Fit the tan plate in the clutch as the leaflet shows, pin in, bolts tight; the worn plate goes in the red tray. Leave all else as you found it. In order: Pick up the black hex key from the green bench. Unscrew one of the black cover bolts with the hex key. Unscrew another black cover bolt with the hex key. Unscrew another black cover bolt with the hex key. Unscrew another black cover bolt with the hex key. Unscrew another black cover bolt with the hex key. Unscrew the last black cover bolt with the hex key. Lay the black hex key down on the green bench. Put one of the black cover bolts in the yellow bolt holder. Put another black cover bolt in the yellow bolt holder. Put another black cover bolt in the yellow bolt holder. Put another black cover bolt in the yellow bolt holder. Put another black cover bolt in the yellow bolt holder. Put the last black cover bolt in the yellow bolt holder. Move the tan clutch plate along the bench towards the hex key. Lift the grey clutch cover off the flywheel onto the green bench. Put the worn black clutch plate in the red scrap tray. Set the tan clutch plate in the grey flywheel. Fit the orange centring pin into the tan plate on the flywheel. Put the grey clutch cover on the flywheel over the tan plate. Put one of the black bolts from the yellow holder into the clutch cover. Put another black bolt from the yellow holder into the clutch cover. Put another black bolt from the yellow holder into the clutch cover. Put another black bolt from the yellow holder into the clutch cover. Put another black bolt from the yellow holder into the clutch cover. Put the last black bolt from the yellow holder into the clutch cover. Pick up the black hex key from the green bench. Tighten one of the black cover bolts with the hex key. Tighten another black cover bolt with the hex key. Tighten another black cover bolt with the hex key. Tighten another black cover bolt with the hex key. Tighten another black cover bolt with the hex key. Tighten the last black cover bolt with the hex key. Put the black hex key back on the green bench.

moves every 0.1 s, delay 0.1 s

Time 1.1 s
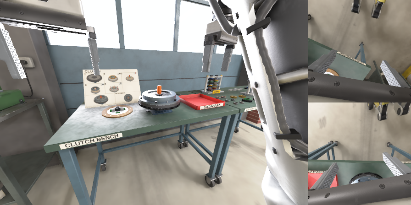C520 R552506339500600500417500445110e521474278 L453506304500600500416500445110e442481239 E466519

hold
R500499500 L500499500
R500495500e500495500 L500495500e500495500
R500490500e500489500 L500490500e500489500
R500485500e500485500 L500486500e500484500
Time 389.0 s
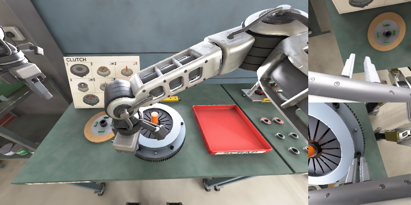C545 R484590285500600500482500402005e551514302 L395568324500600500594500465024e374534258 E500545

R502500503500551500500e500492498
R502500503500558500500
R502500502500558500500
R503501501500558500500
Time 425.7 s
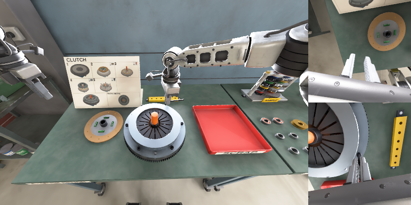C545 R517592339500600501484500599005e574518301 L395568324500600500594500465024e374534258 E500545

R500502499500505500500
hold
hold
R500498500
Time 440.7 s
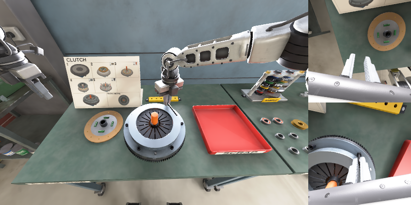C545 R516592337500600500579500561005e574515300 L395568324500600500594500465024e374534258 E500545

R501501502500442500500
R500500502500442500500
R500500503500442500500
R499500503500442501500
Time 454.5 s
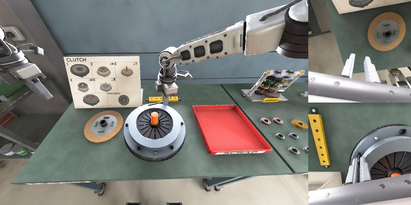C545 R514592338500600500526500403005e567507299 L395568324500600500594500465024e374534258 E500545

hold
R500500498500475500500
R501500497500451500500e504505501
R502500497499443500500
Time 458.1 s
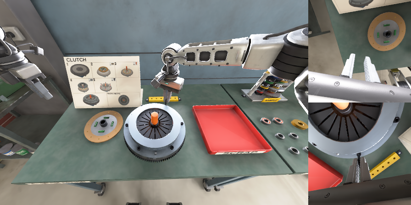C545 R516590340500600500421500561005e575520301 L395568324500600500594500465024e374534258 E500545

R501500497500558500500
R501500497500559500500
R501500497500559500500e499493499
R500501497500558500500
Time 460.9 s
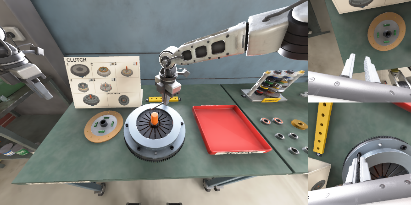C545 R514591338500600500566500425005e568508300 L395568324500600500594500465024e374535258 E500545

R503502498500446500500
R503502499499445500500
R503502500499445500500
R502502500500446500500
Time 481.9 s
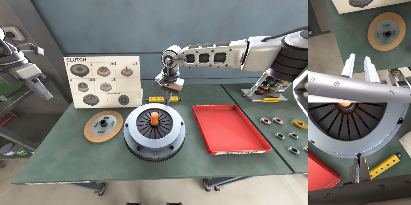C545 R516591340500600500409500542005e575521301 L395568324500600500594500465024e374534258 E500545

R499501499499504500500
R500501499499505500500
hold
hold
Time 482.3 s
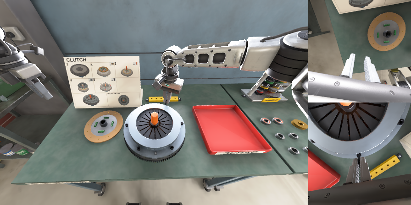C545 R516591340500600500411500546005e575521301 L395568324500600500594500465024e374534258 E500545

R500496500500502500500
R500492500500508500500
R501493499500527500500
R503498499500547500500e502492498
R503500498500555500500
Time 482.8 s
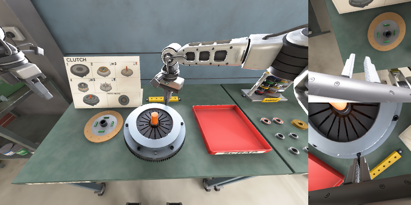C545 R516589340500600500428500569005e575519301 L395568324500600500594500465024e374534258 E500545

R502501497500557500500
R500501497500557500500
R500501497500557500500
R500501497500557500500e497491499
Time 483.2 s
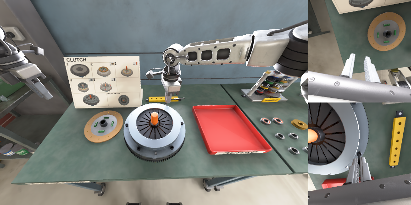C545 R517590339500600500494500600005e575517300 L395568324500600500594500465024e374534258 E500545

R499500497500557500500
R498500497500557500500
R498501498500554499500
R499500499500534499500
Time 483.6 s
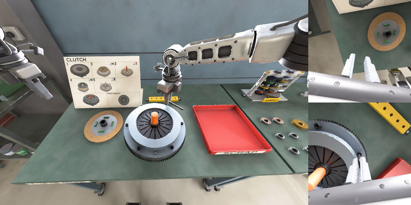C545 R516590337500600500579500562005e574513300 L395568324500600500594500465024e374534258 E500545

R499500500500512500500
hold
R500500500
R500500500500499500500
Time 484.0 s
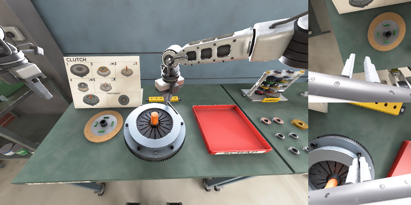C545 R516590337500600500590500544005e574513300 L395568324500600500594500465024e374534258 E500545

R500501500500497500500
R500503500500496500500
R500503500500495500500
R501503500500491500500
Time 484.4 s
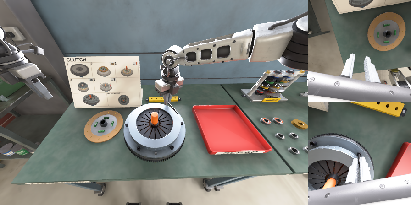C545 R516591337500600501587500549005e574513300 L395568324500600500594500465024e374534258 E500545

R501503500500473500500
R502501501500454500500
R502500502499446500500
R501500503499444500500e501506501
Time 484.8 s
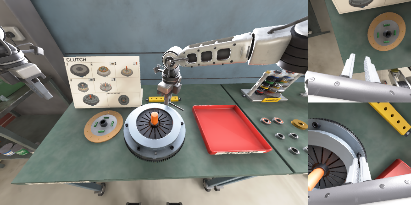C545 R517591338500600501554500584005e575515300 L395568324500600500594500465024e374534258 E500545

R500500503500444500500
R500500503500444500500
R500500503500444500500
R499500503500443501500
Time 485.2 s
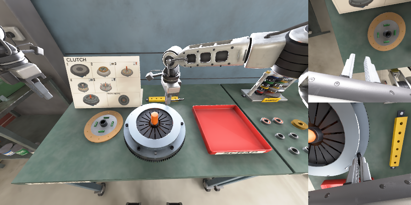C545 R517591339500600500463500593005e575519301 L395568324500600500594500465024e374534258 E500545

R498500502500443500500e498503501
R497500502500444500500
R497499502500444500500
R497500501500444500500
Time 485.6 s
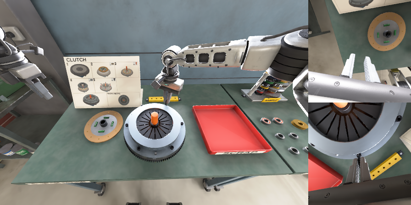C545 R516591340500600500406500533005e574521301 L395568324500600500594500465024e374534258 E500545

R497500500500444500500
R496500499500444500500e497502501
R497500499500444500500e499500500
R497500499500447500500
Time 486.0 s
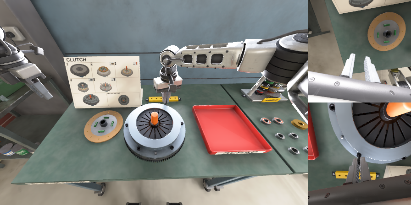C545 R515591340500600500408500461005e574523302 L395568323500600500594500465024e374534258 E500545

R498500499500467501500
R499500499500488501500
hold
hold
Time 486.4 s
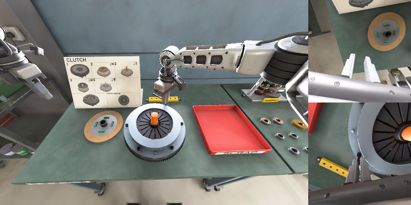C545 R514592340500600500431500427005e574524302 L395568324500600500594500465024e374534258 E500545

R500498500500503500500
R500496500500504500500
R500493500500503500500
R500490500500503500500
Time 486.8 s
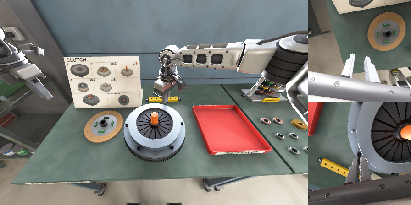C545 R514590340500600500429500430005e574523301 L395568324500600500594500465024e374534258 E500545

R500485501500511500500
R500480501500521500500
R498478498500535500500
R493480495500546500500
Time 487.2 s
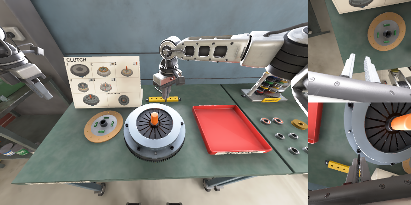C545 R514582340500600500410500456005e574519301 L395568324500600500594500465024e374534258 E500545

R488488492500551500500e492486499
R485496489500554500500e489488500
R484500487499555500500e489490500
R483500487500555500500e487492501
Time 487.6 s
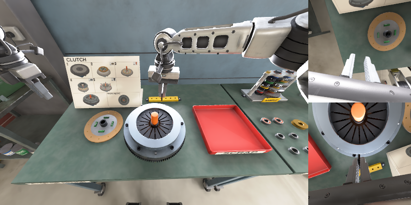C545 R508579335500600500406500534005e570513301 L395568324500600500594500465024e374534258 E500545

R483500487500555500500e488492500
R482500486500554500500e488491499
R482500485500554500500e486490499
R482500485500555500500e485489499
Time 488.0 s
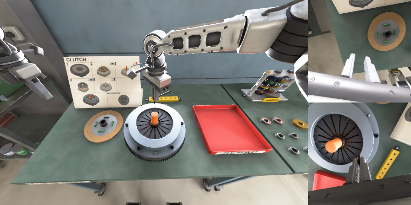C545 R500578329500600500461500592005e564509300 L395568324500600500594500465024e374534258 E500545

R481501485500555500500e484489498
R480500485500555500500e482489497
R480500485500555500500e481488496
R480499486500555500500e480487495
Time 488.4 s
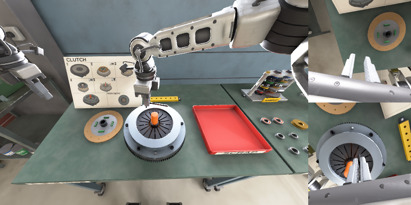C545 R491579323500600500542500591005e556504299 L395568323500600500594500465024e374534258 E500545

R479500486500555500500
R478500486500555500500
R478500487500555500500
R478500487500554500500
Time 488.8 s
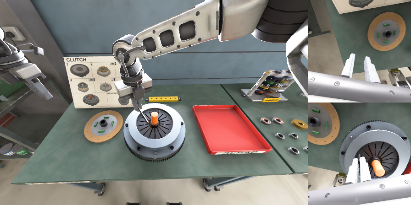C545 R481579317500600500595500531005e546499297 L395568324500600500594500465024e374534258 E500545

R478500488500554500500
R478500489500555500500
R480504490500553500500
R483509492500549500500e482505497
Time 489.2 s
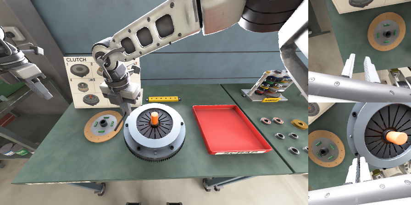C545 R473579312500600500592500461005e538496293 L395568324500600500594500465024e374534258 E500545

R489517495500539500500e492516506
R495523499500529500500e497521510
R499524500500522500500e497517507
R500520500500517500500
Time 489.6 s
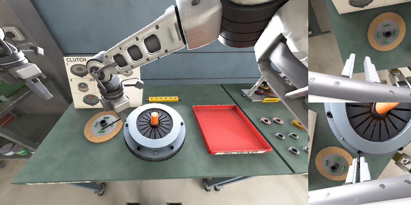C545 R469588310500600500555500417005e532503295 L395568323500600500594500465024e374534258 E500545

R500511501500510500500
hold
R500501500
hold
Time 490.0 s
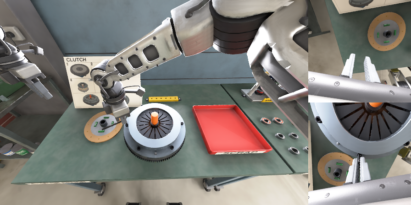C545 R469591311500600500548500412005e531504295 L395568324500600500594500465024e374534258 E500545

hold
hold
R500501500500498500500
R500502499500496500500e504506504
R500503499500495500500e504508505
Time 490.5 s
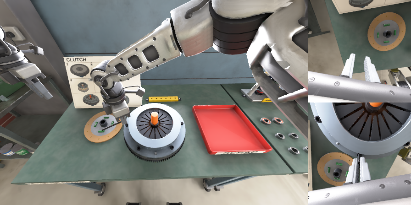C545 R469592311500600500550500413005e531505296 L395568324500600500594500465024e374534258 E500545

R500502500500495500500e503507504
R500501500
R500500500500499500500
hold
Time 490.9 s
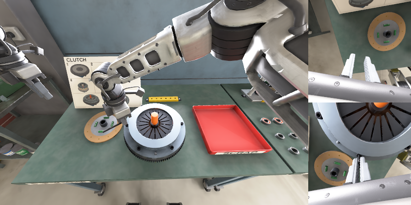C545 R469593310500600500554500416005e532507297 L395568324500600500594500465024e374534258 E500545

hold
R501500499500476500500
R502500498500451500500
R503500498500443500500
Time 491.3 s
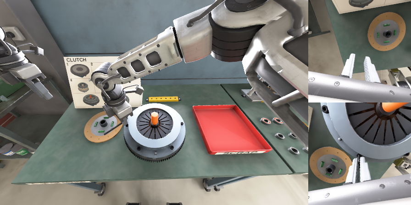C545 R469593310500600500580500441005e534509298 L395568324500600500594500465024e374534258 E500545

R503500499500443500500
R503500500499443500500
R503500500499442500500
R503500501500442501500
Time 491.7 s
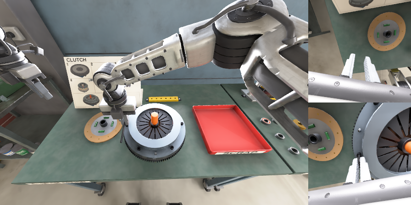C545 R470593310500600500599500512005e536512300 L395568324500600500594500465024e374534258 E500545

R503500501500442501500
R502500502500442500500
R501500502500443500500
R501500503500443500500
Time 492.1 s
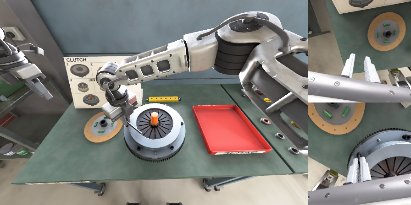C545 R471593311500600500545500589005e540517302 L395568324500600500594500465024e374534258 E500545

R500500503500442500500
R499500503500442500500
R499500503500442501500e501504501
R498500503499442501500
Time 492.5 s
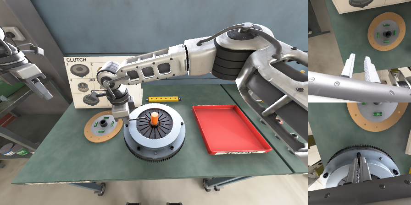C545 R471593312500600500471500596005e541520302 L395568324500600500594500465024e374534258 E500545

R497500502500442500500
R497500502500442500500
R497500501500443501500
R496500500500443501500
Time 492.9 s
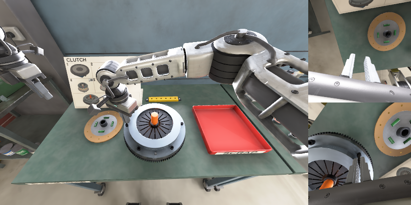C545 R471593313500600500404500529005e540523303 L395568324500600500594500465024e374534258 E500545

R496500500500442500500
R496500499500442500500
R497500499500442501500
R497500498500442501500
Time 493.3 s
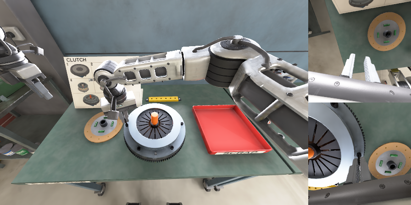C545 R469593313500600500417500445005e539526303 L395568324500600500594500465024e374534258 E500545

R498499498500447500500
R498495499500469500500
R499492500500495500500
R501494501500525500500
